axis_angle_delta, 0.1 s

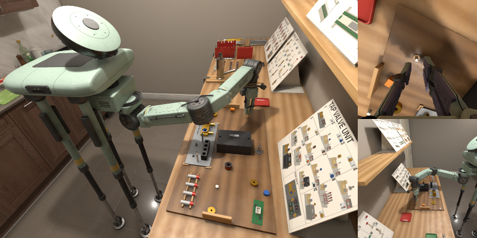R 773 256 68, -1 0 -100, 40 -92 0, 24. Base. Camera 723 -694 727, -28 75 -60, 96 26 -12

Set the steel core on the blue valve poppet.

position: 0.2 0.0 -0.5; rotation: 0.04 -0.71 0.71 0.7
base: 0.0 0.0 0.0
